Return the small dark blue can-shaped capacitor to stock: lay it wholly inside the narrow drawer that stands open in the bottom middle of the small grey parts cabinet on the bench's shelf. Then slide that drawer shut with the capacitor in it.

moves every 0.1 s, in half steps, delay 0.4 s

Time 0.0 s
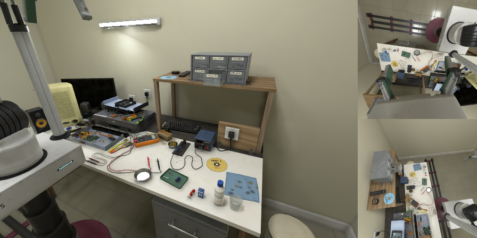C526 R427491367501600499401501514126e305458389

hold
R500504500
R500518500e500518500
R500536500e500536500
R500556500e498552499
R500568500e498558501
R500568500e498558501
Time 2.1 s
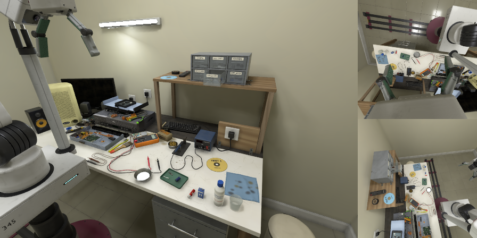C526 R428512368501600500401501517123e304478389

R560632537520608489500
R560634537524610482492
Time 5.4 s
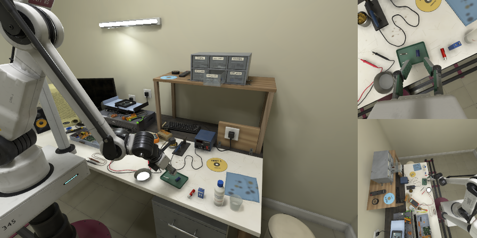C526 R486642403535586538573500432036e400494382

R530576533498504499500
R524564525
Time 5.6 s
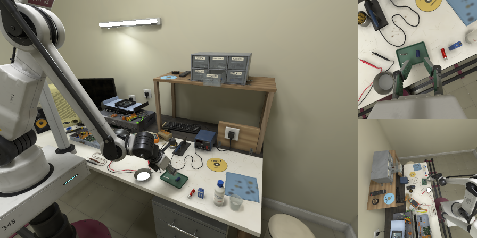C526 R488645405536585538572500431036e403496383

R516550517
R511538513
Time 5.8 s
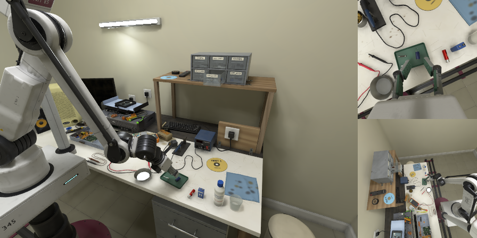C526 R490650407536586537572500431036e409501384

R506528508
R505518505
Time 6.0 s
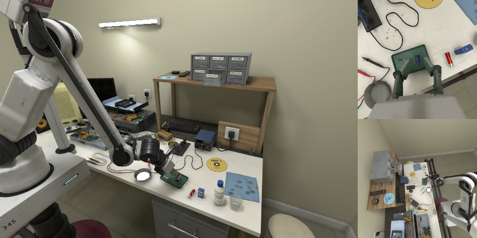C526 R493657410537586536571499430036e414505386

R503510503
hold
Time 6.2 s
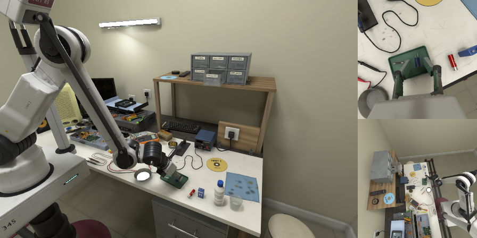C526 R493659411537586536571499430036e417508387

hold
R500502500499500502465
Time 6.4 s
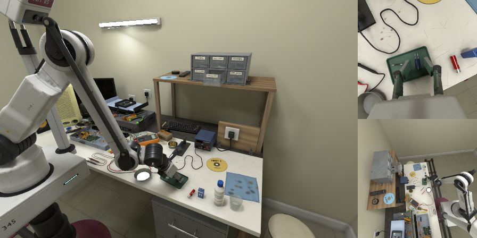C526 R494662412537586536571499430036e418509387

hold
hold
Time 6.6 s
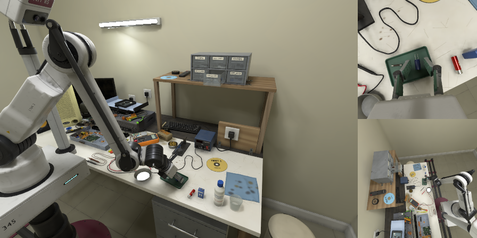C526 R494662412537586536571499430036e419510387

hold
hold
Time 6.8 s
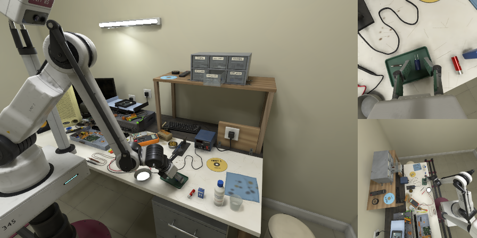C526 R494662412537586536571499430036e419510387

hold
hold
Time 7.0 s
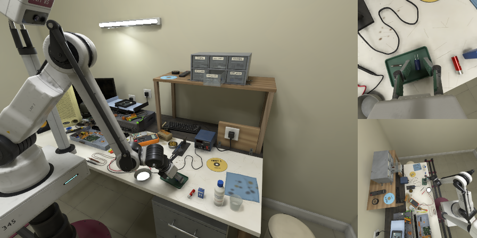C526 R494663412536586536571500430023e419510387

hold
R500482500
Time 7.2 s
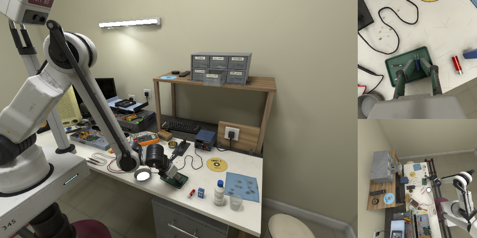C526 R494663412536586536571500430016e419510387

R500458500502500499500
R501424502
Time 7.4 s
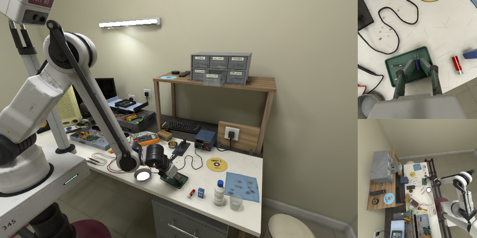C526 R494663412536586536571500430016e419510387

R507394506
R514374516502498499500
R524364527503494497500
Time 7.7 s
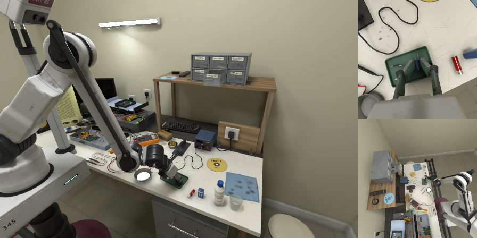C526 R494662412536586536571500430016e417508387

R533362538505492497500
R541362548505490495500
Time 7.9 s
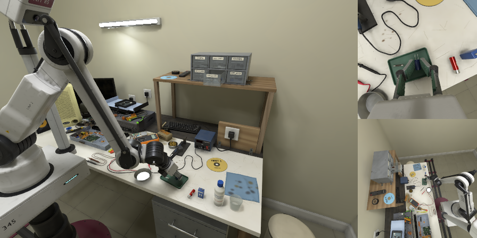C526 R495655412536586537571500430016e412503387

R545364554505488495500
R547364556505486495500
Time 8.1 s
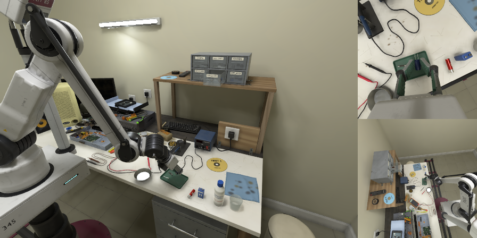C526 R496643414536586537572500430016e404497387

R547364556505486495500
R547364554507488496500
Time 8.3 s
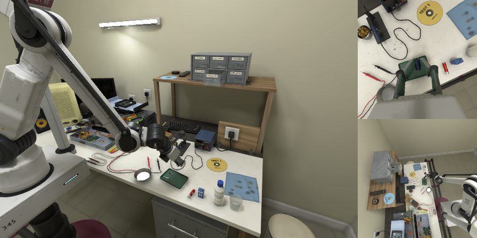C526 R498635416535585539573501432016e397492388

R549364557507488496500
R549364557508488494500
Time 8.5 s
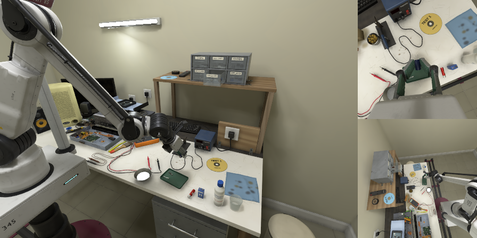C526 R503621421534584541576501435016e392489388

R549364557506488493500
R549364557506488493500
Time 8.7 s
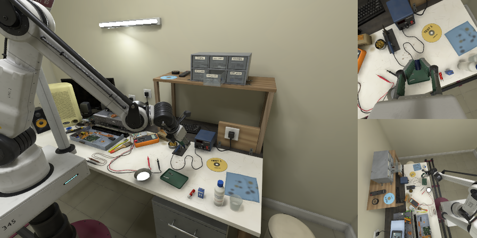C526 R506613424534584543578501437016e388486389

R549366557505488495500
R549366557505488495500
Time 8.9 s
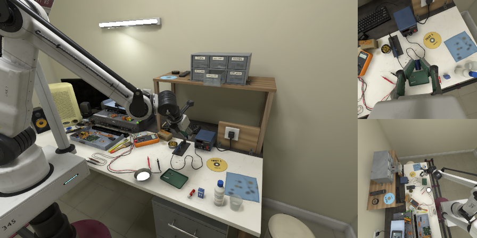C526 R509603429533583545580502439016e385485389

R549366557508488494500
R548364559508488494500
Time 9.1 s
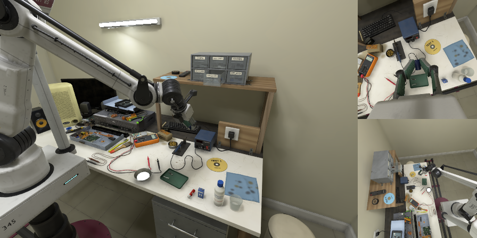C526 R514590434532582548582501443016e382484390

R550366559508488494500
R550366561505488495500
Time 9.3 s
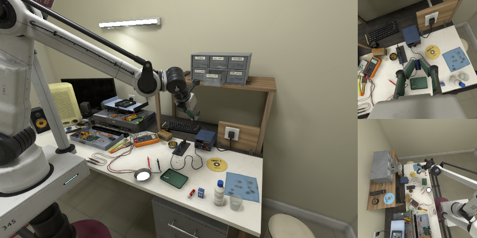C526 R518579438531581550584501446016e382484390

R549368563505490495500
R548370565505490495500
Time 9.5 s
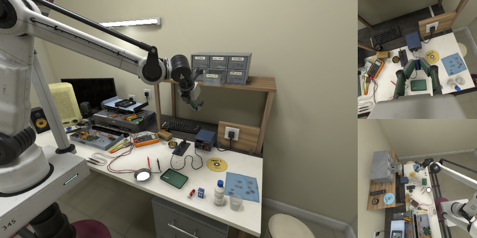C526 R520571441531580552585501448016e382484391

R548376567508490494500
R545384564507492496500
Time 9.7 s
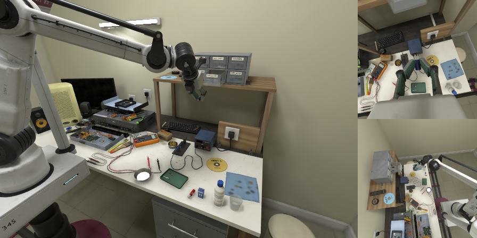C526 R524561446530579554587501450016e383484392

R537404554507494496500
R528428541
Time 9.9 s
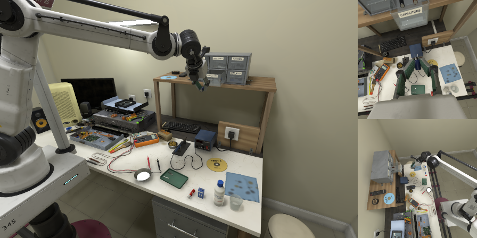C526 R528550451529578555588501453016e386486393

R518458526
hold
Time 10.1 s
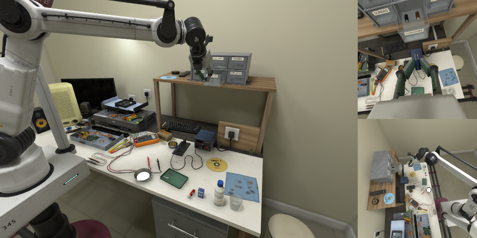C526 R532538457528577558590500456016e390488395

R505492505
hold
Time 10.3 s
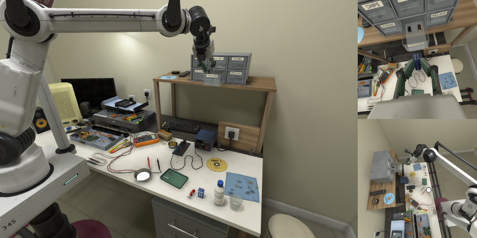C526 R535532461528576559590500457016e392490396

hold
hold
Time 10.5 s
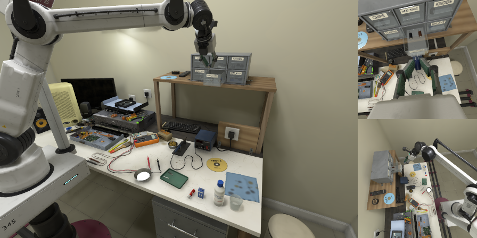C526 R536529462528575559590500457016e394490397

R506502514
R512506530
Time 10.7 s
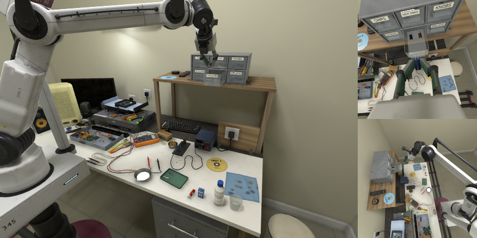C526 R536529462528575560590500457016e394490397

R524510556
R535514576
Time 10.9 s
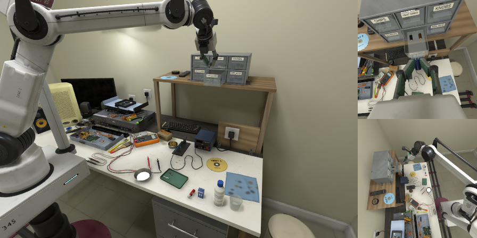C526 R536529462528575560590500457016e394491397

R543516593
R547522602
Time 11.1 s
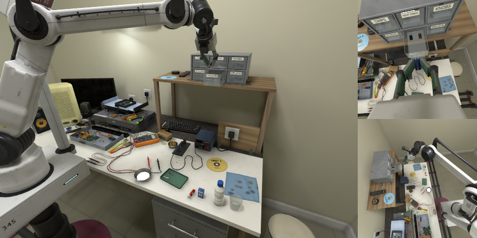C526 R537529464528575560590500457016e395491397

R543532599498500499500
R538548589
